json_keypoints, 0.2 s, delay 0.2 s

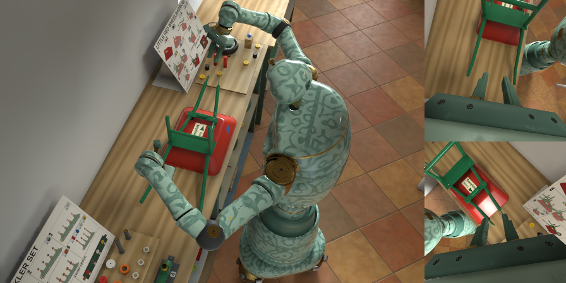R 475 -294 1137, 21 37 -90, 87 -50 -1, 30. L 474 295 1086, 0 -42 -91, -100 0 0, 30. Base. Camera 66 1021 2391, 18 -57 -80, -95 -30 0
{"right": {"points": [449.6, -338.5, 1245.2, 452.7, -281.2, 1136.8, 496.5, -306.3, 1136.5]}, "left": {"points": [474.2, 345.5, 1194.7, 448.4, 295.3, 1085.8, 498.9, 295.1, 1085.7]}, "base": [0.0, 0.0, 0.000]}

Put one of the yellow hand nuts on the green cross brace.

{"right": {"points": [449.6, -337.1, 1245.6, 452.6, -279.9, 1137.1, 496.4, -305.0, 1136.9]}, "left": {"points": [474.1, 346.8, 1194.4, 448.4, 296.5, 1085.5, 498.9, 296.3, 1085.4]}, "base": [0.9, -58.1, -0.001]}
